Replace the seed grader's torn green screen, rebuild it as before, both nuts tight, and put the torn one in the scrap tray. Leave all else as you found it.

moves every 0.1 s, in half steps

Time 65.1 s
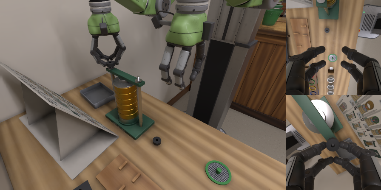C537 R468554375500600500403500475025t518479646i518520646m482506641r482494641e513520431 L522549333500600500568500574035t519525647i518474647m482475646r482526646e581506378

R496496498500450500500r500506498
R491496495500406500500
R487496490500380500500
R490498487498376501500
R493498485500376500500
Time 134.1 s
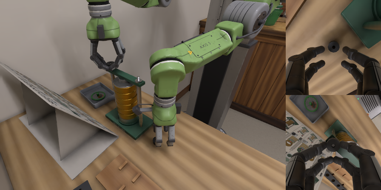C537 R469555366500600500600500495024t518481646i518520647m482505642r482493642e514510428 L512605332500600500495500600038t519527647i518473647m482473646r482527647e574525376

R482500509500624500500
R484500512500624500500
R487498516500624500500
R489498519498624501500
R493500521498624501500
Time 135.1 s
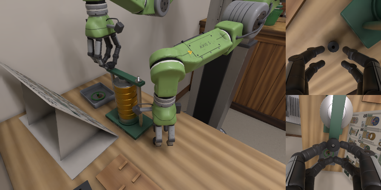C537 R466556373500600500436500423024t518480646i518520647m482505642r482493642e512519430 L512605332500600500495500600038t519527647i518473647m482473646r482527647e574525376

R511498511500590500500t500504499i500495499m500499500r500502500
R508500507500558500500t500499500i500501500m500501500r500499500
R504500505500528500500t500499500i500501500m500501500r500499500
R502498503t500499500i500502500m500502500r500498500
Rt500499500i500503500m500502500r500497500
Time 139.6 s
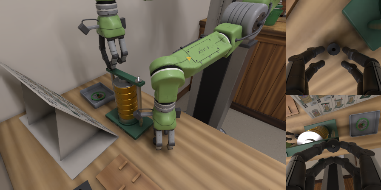C537 R473556372500600500451500587023t518480647i518520646m482506642r482495641e519502435 L513610332500600500495500600038t519527647i518473647m482473646r482527647e574526375

R507498487498624501500 L500510503t500488500i500512500m500511500r500489500
R503498485500624500500 Lt500488500i500512500m500511500r500488500
R500498484500622500500 Lt500499499i500501499m500505500r500495500
R496498485498624501500 Lm500505500r500496500
R492498486498624501500 Lt500490496i500514495m500508497r500492497
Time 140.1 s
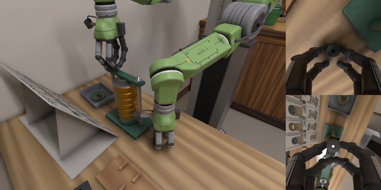C537 R473556368500600500556500583023t518481647i518520646m482506642r482495641e517507431 L512611332500600500495500600027t519521647i518478647m482484646r482515647e573526375

R489498489498622501500 Lt500482494i500523492m500516493r500483492
R487498493500622500500 Lt500478492i500529488m500521489r500479489
R485498497500622500500 Li500529488m500515493r500485492
R483498498498624501500i500473489 Lm500512495
R482498504498624501500 Lt500481492r500488494
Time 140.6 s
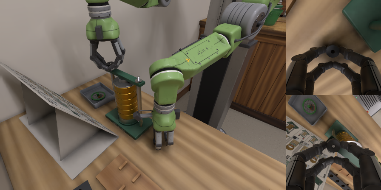C537 R469556366500600500599500487023t518481647i518520647m482506642r482495641e514509428 L512611332500600500495500600023t519518647i518479647m482494642r482505642e573526375

R483498508498622501500 Lm500511494
R485500510498622501500
R487498513500622500500
R490498516500622500500
R492498519498622501500
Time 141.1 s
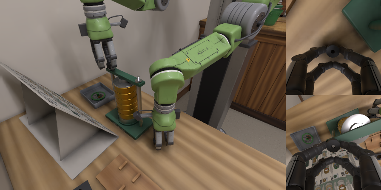C537 R466556369500600500534500406023t519481647i518520647m482506642r482495641e511513428 L512611332500600500495500600023t519518647i518479647m482494642r482505642e573526375

R496498521500624503500
R502500522500624500500
R505500519500614500500
R505498516500600500500
R507498512500580500500
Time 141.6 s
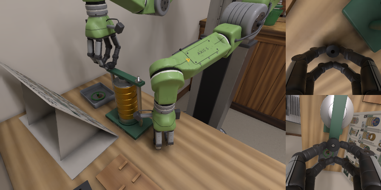C537 R466556373500600500440500420023t518481647i518520647m482506642r482495641e512518430 L512611332500600500495500600023t519518647i518479647m482494642r482505642e573526375

R507498509500560500500
R505498506500538500500
hold
hold
hold
R501498502500502500500t501509497i500486496m500495498r500505498 L501486502
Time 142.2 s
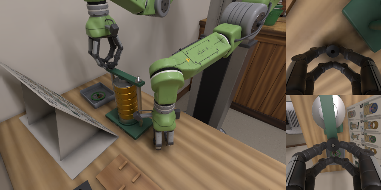C537 R467556374500600500424500435023t517481647i518519647m482506642r482495641e512519431 L512611332500600500495500600023t519518647i518479647m482494642r482505642e573526375

R501494502t499500500i500499500m500499500r500501500 L502468503500498500500
R501480502t500499500i500501500m500501500r500499500 L504448505500492500500
R502466503t500501500e499472498 L503430508500482500500
R499458508498502501500t501501499e498462501 L503404520500472500500
R493460521500506500500t500500499i500502500m500502500r500498500e496464508 L503382533500466500500
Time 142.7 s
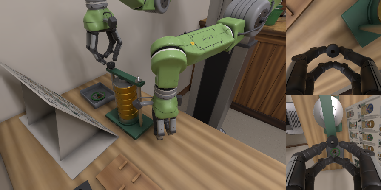C537 R466550374500600500423500436025t517479647i518520647m482508642r482493642e512514431 L513596334500600500484500599023t519518647i518479647m482494642r482505642e577524378

R479474545500512500500t501493500i500507500m500513503r500486503e492476522 L505374545502464499500
R462488568500518500500t501488500i500512500m500520504r500478504e488482537 L500372551502462499500
R450504585500522500500t501485500i500516500m500524504r500475504e487488546 L490378559502460499500
R447510588500522500500m500518502r500481502e487490546 L480382562500460497500
R459512571500516500500m500511501e490492536 L463392557502462496500
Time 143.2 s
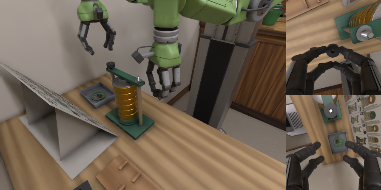C537 R456548391500600499414500449056t518464647i518536647m482532647r482468647e510510441 L511564347499600499452501588023t519518647i518479647m482494642r482505642e579514384

R473508549500512500500m500506500e493494523 L450406550503466498500e457422503
R487504523i500501500r500497500 L451436531502474499500e458430498
R498500507 L460464517502482499500e465448497
Rr500499500 L478486505e478472495
L494492502501496502500
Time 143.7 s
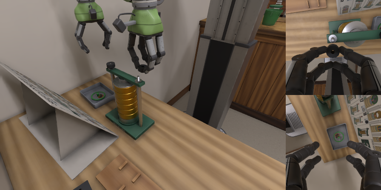C537 R452550397500600499411500454060t518462647i518538647m482538647r482462647e510510445 L500550354501600500435501576022t519518647i518479647m482494642r482505642e570500384

hold
hold
hold
hold
L502502499
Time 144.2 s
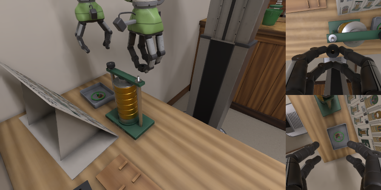C537 R452550397500600499411500454060t518462647i518538647m482538647r482462647e510510445 L500549354500600500435500576022t519518647i518479647m482494642r482505642e570500384

hold
hold
hold
L504498502
hold
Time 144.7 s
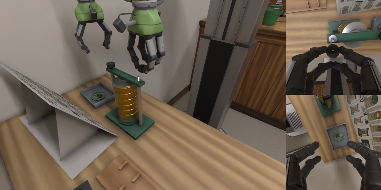C537 R452550397500600499411500454060t518462647i518538647m482538647r482462647e510510445 L500550354500600500435500576022t519518647i518479647m482494642r482505642e570500384

L500498497t499482493i501527489m500510495r500489495
L491498489i501526490m500509496r500490496
L486498486t500483494i501526490r500491496e479504486
L486502486i501525490m500508496e480506488
L491508492t500484494r500492496e487506493
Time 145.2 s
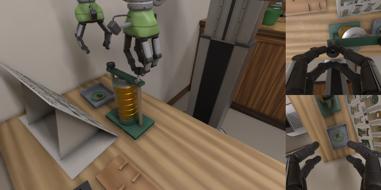C537 R452550397500600499411500454060t518462647i518538647m482538647r482462647e509510444 L497550351500600500435500576023t519518647i518479647m482494642r482505642e567500382

L498512497e495506497
L503518500e499510498
L504518502
L504512502
Li500524491m500507496
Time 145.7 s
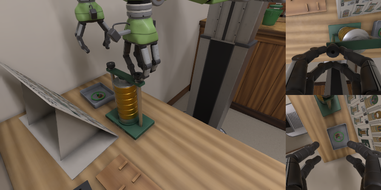C537 R452550397500600499411500454060t518462647i518538647m482538647r482462647e509510444 L497554351500600500435500576023t518518647i518479647m482494642r482505642e567502382

L503502500
hold
hold
L512500496500550500500
L517500489500600500500
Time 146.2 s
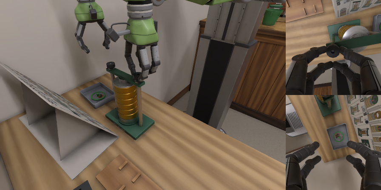C537 R452550397500600499411500454060t518462647i518538647m482538647r482462647e509510444 L497554350500600500453500588023t518518647i518479647m482493642r482505642e567503382

L516500485500624500500
L511500481499624498500
L505500481499624498500
L501500482499624498500
L496500482500626500500
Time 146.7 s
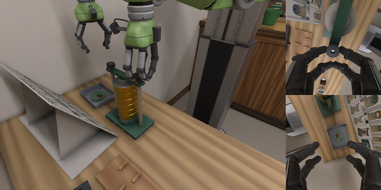C537 R452550397500600499411500454060t518462647i518538647m482538647r482462647e510510445 L497554346500600499558500581023t519518647i518479647m482493642r482505642e566507380

L492500483500626500500
L490500487500626500500
L487500490499624498500
L483500495499624498500
L484500500500624500500
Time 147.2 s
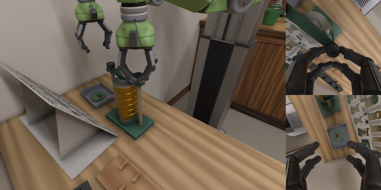C537 R452550397500600499411500454060t518462647i518538647m482538647r482462647e509510444 L494555344501600500599499484023t519518647i518480647m482493642r482505642e562509377

L485500504500624500500
L486500508498626501500
L487500513498626501500
L490500516500624500500
L494500518500624500500
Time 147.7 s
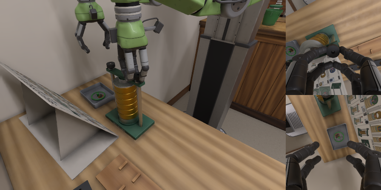C537 R452550397500600499411500454060t518462647i518538647m482538647r482462647e509510444 L491555347501600500529499404023t519518647i518480647m482493642r482505642e559511378

L498500520500624500500
L502500522500626500500
L505500522500626500500
L510500520500624500500
L515500519500624500500
